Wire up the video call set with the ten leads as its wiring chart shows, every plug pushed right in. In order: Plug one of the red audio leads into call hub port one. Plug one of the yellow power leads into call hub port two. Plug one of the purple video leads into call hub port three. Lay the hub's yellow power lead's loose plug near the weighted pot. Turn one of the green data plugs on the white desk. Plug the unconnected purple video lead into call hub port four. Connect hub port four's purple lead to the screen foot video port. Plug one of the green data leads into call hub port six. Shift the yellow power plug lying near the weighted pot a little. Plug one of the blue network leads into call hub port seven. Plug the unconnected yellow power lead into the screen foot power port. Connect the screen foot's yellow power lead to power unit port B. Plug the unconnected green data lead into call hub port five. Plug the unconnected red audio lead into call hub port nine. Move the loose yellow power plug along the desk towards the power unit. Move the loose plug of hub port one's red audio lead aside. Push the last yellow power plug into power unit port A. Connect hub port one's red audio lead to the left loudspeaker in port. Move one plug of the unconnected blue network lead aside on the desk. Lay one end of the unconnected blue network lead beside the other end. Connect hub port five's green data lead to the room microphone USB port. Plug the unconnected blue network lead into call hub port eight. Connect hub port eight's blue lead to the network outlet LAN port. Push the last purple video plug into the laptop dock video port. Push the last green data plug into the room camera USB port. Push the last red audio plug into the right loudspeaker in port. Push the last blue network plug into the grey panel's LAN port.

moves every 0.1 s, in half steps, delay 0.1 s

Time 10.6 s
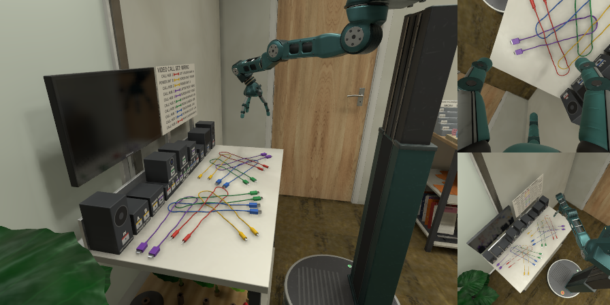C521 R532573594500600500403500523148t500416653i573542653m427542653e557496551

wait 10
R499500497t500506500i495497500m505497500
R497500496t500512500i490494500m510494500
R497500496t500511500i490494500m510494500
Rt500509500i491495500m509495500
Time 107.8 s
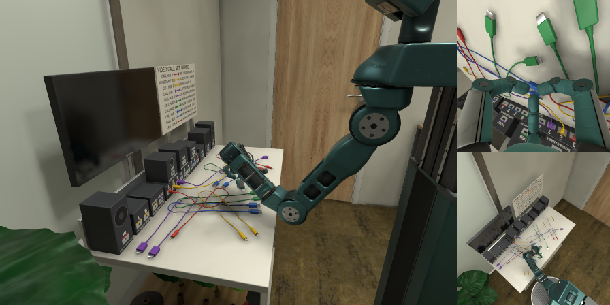C521 R507622489482584552423520440015t500482634i513508633m488507633e551614425

R480498465500498554500
R479496462495500554500
R477496461491502554500
R473498460487502552500
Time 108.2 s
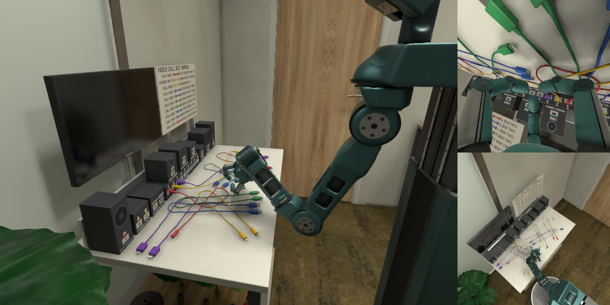C521 R501621481449570551421487439020t500481636i515509636m484509636e562620419

R473500460483504550500
R472500459479506550500
R472498459475506550500
R471498456469506547500
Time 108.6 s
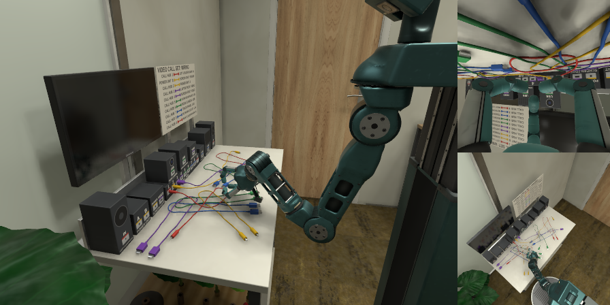C521 R495620472428552545431451447021t500481637i516509636m484510637e570623415

R471500456467508544500
R470502458464510540500
R472500459463510537500
R472500459460510534500
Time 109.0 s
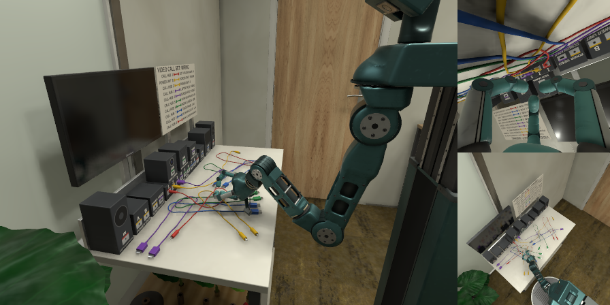C521 R488620462416537540450420468021t500481637i516509636m484510637e575624412

R472500459457512532500
R471500460456512529500
R471502460455512526500
R472502459452512523500
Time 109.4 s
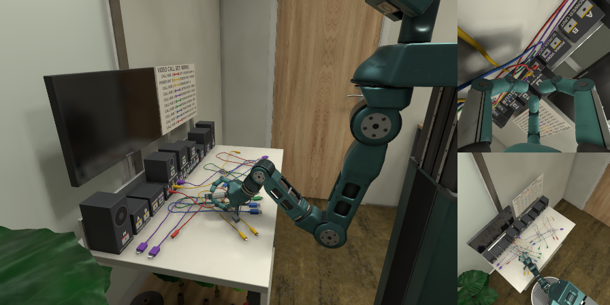C521 R481620453412529538469405501021t500481637i516509636m484510637e576624411

R473502460452512520500
R473502461451512517500
R471502460450512515500
R471500460450512510500
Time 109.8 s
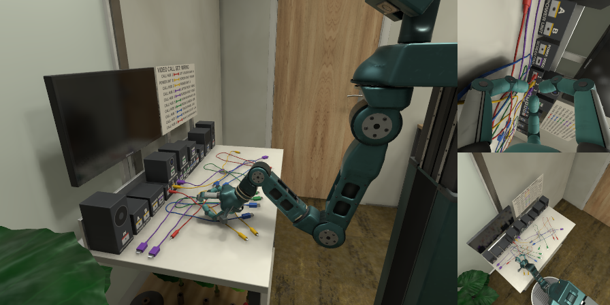C521 R475620444411529536485409538021t500481637i516509636m484510637e575624411

R473502461447512507500
R472502463446510504500
R472502463447510502500
R473502464448512500500
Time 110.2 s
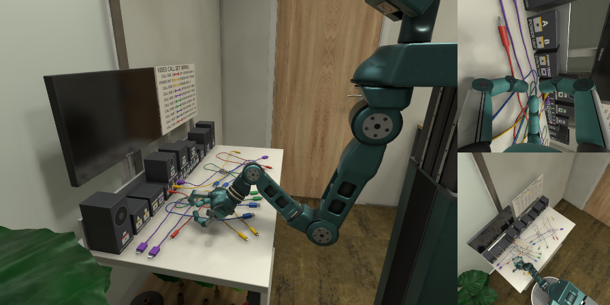C521 R468621435413539531495431572021t500481637i516509636m484510637e570623412

R473502464448510496500
R473502464448510492500
R473504466447510489500
R474504467448508487500
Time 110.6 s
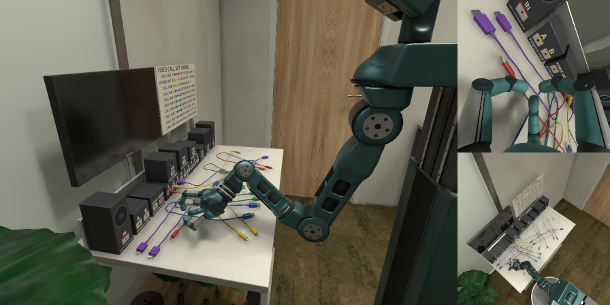C521 R463622427417553520500464593021t500481637i516509636m484510637e564621414

R473502468448508483500
R473502468449508481500
R475504469451506477500
R476504472453506474500
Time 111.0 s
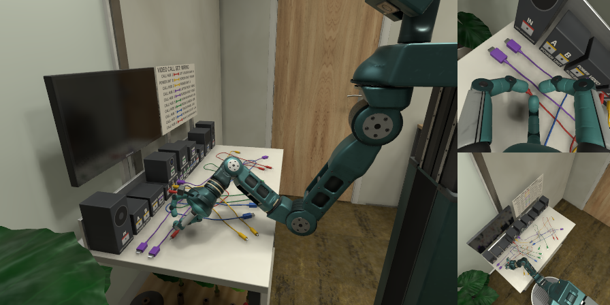C521 R457623419426568502505503600021t500481637i516509636m484510637e556617417

R475504474454506472500
R477504475455504470500
R481504477457504469500
R480504478459504466500
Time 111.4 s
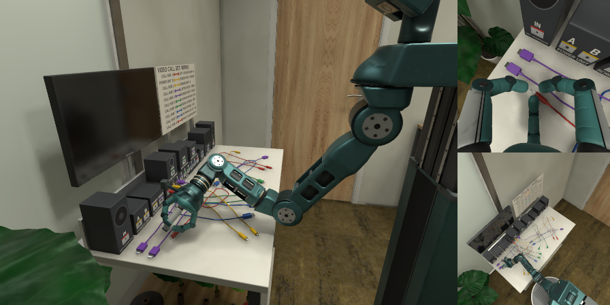C521 R452624413443579478513535593021t500481637i516509636m484510637e546612421

R481504479461504462500
R482504482464504461500
R483504485468504466500
R488504489475502474500
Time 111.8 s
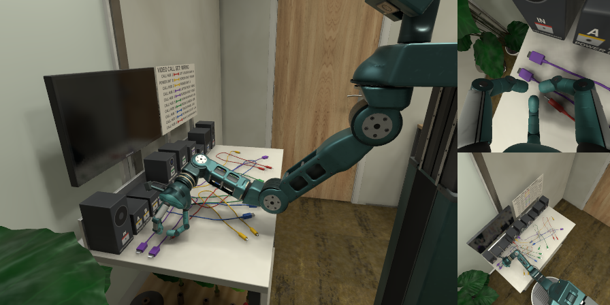C521 R449625407465583456529554579021t500481637i516509636m484510637e536603425

R495502493485502481500
hold
R498500499498500499500
R500502500
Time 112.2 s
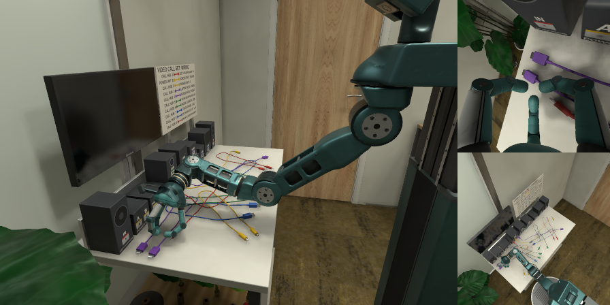C521 R448626406474582448537558573021t500481637i516509636m484510637e531598427

hold
R500502500
R497508492500492500500
R492516485502482501500
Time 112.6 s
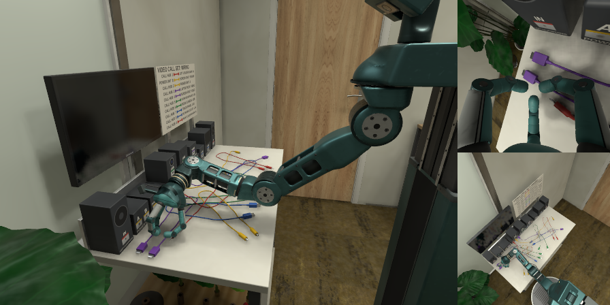C521 R448626406474581448536558573021t500481637i516509636m484510637e531598427

R489524481502476501500
R490528479501476498500
R495524488500486500500
R499518497t500504500i498499500m503499500
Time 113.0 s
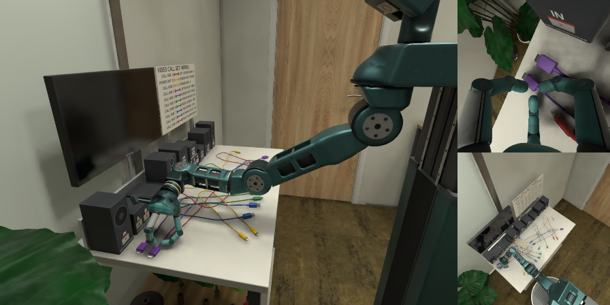C521 R446631402484582445523558578021t500481637i516509636m484510637e523588427

R500512500t500506500i496498500m504497500
R500504500
R499504497t500505500i496498500m504497500
R498504495t500504500i496498500m504497500
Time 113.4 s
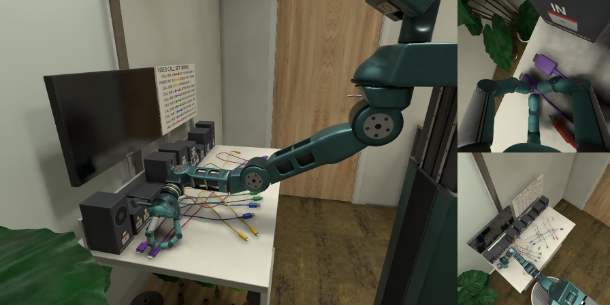C521 R446633402483581444523558578012t500487637i513507636m487507637e522586427

Rt500504500i496498500m504498500
R498502495t500499500i499500500m504497500
Rt500499500m505497500
R498504495t500502498i496498497m503498497
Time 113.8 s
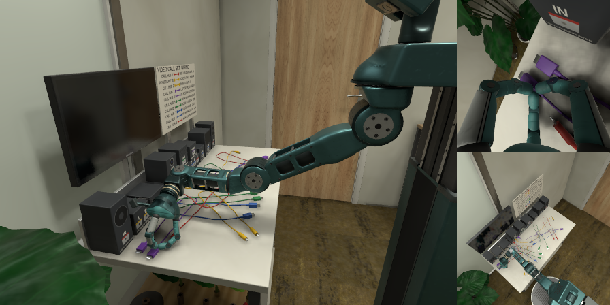C521 R446634401483581444523558578006t500489637i511506637m491505637e521586427

Rt500505497i493496495m504498495
R501502498t500506497m505497495
Ri492495494m506496494
hold
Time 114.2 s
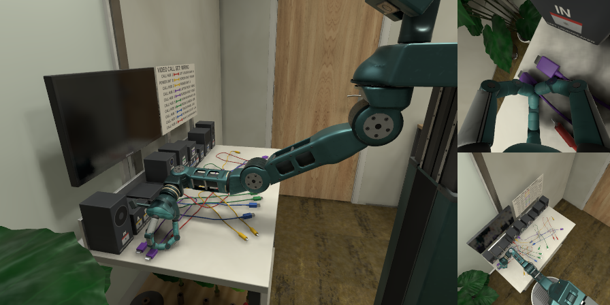C521 R446634400483582445523558578002t500493634i510506636m491505636e521586427

Rt500503499i491495494m508495494
R501500498t500503498m509495493
R503492499t500504498i490494493
R505482498i489494492m510494492
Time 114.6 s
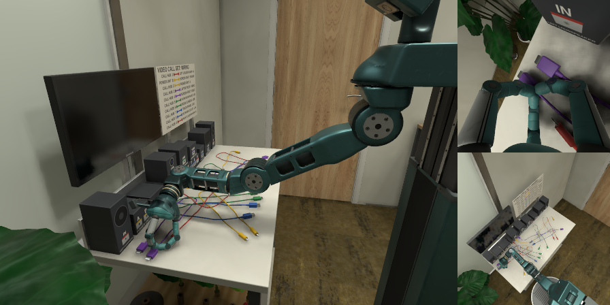C521 R446634400484582445523558578001t500494634i509505637m491505637e521586427

R512468499t500505497m511494491
R520458506500502500500i488493491m512493491
R528456525500512500500t500506497i487493490m513493490
R535464549500524500500t500506496i487492489m513492489
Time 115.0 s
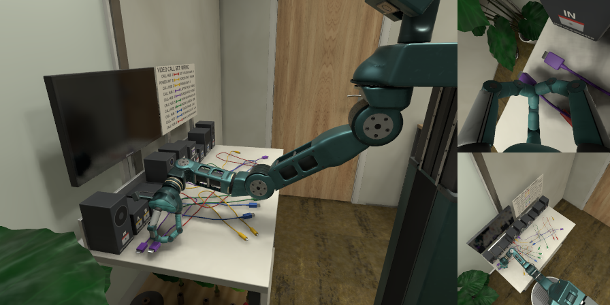C521 R449626401482582445524558578001t500494634i509505637m491505637e525592426

R541476575497534501500t500507495i486492488m514492488
R541482591497540501500i485491487m515491487
R537488595499542502500
R535492594499542502500t500508494i484491486m516491486
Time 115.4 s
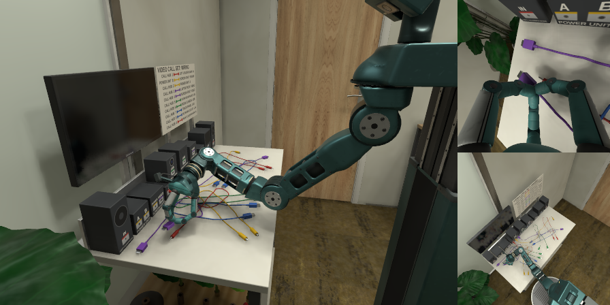C521 R457621418468581451544558568001t500494634i509505637m491505637e538603430

R532494595499542502500
R529494598499542502500t500509494i483490485m517490485
R526496599499542502500
R526500599499544502500
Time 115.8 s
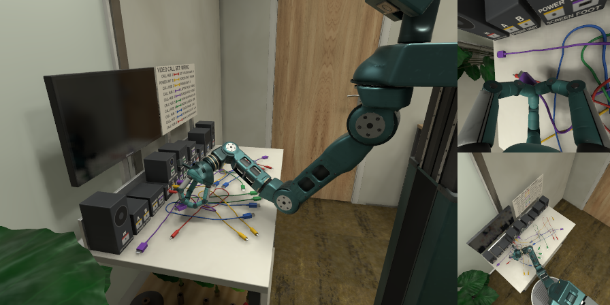C521 R464619440452580463562560550001t500495634i509505637m491505637e550610434

R522502597499542502500t500510493i482490484m518490484
R518502597499542502500
R515504598502542501500
R514506599502544501500
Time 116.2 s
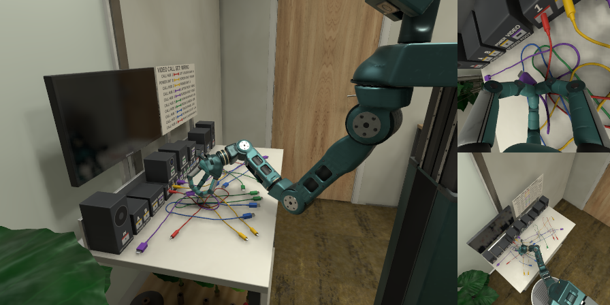C521 R468620462442579480574561527000t500495634i509505637m491505637e557612436

R512508600499544502500
R508512598499542502500
R505512599501542503500
R499514598501542503500
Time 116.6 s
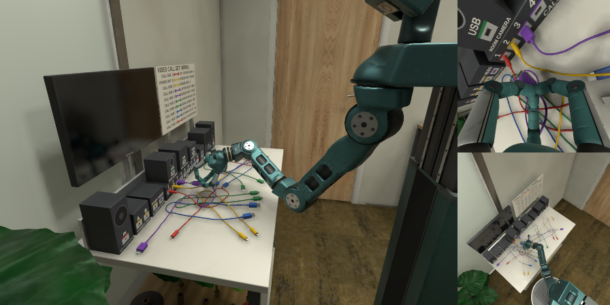C521 R471622485438578499578562502000t500495635i509505637m491505637e560613439

R488516586502536501500
R474518568502526501500
R462516544502514501500m518489484
R455516522500506500500
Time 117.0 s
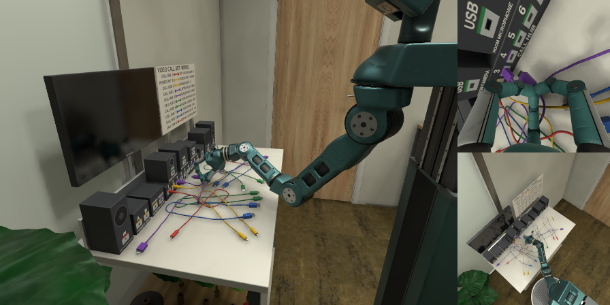C521 R467625503438578514576563483000t500495635i509505637m491505637e558610443

R462510508
R474506502
R487502500
hold
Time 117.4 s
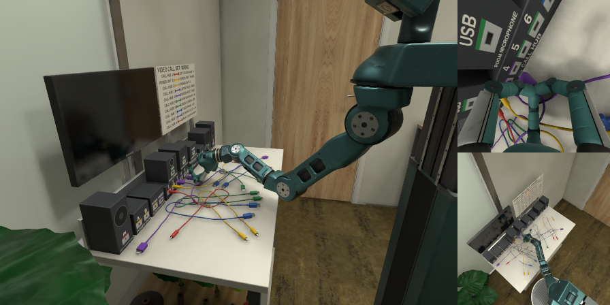C521 R460627505439578514576563482000t500495635i509505637m491505637e553606446

R500500500
Ri482489483
R498500499503500499500
R492498503513496497500
R485498503519494494500
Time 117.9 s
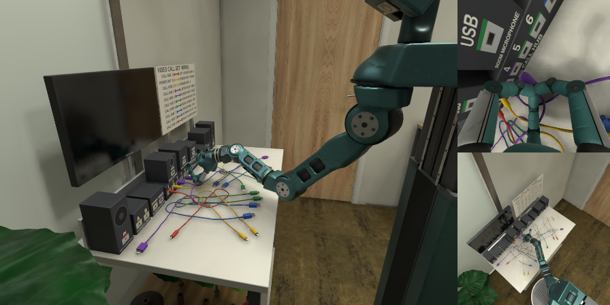C521 R460627505439578516576563484000t500495635i509505637m491505637e553605446

R485498503513496496500
R490500502
R494502499
R495504497
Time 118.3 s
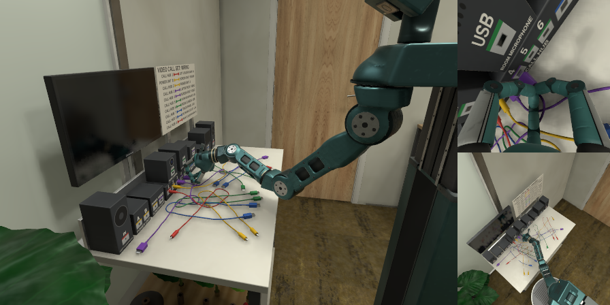C521 R457627506440578520578562491000t500495635i509505638m491505638e551604446

R495504497
R496504500
R495500502
R492498503
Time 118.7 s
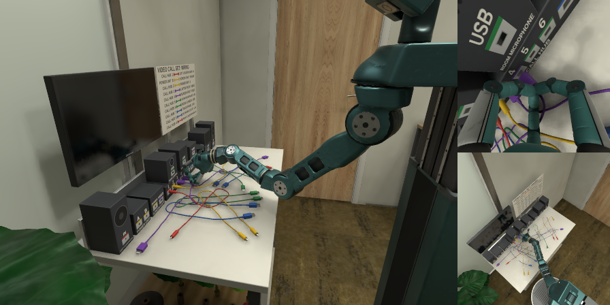C521 R456628506440578520578562491000t500495635i509505638m491505638e550604446

hold
hold
Rt500511491i480489481m520488481
Rt500512490i479488480m521488480
R495498502
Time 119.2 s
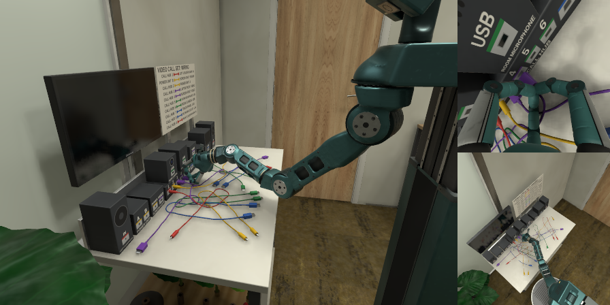C521 R456628506440578520578562491000t500495635i509505638m491505638e550603446

R490498502
R487498503
R485498503
R483498503
